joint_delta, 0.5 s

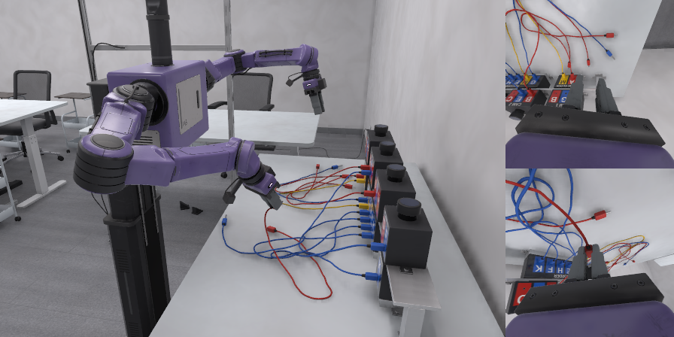R joints 70 76 90 136 -101 -52 25, 414 -150 969, 34 47 -81, -80 59 0, 13. L joints 129 80 59 109 -57 -94 42, 506 380 1114, 28 -7 -96, 25 97 0, 26. Torso joints 828. Base. Camera 559 -1087 1446, -20 91 -37, 98 21 -1

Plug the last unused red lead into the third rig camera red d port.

R536407568464408286989487 L499499500499499502499500 B500500500
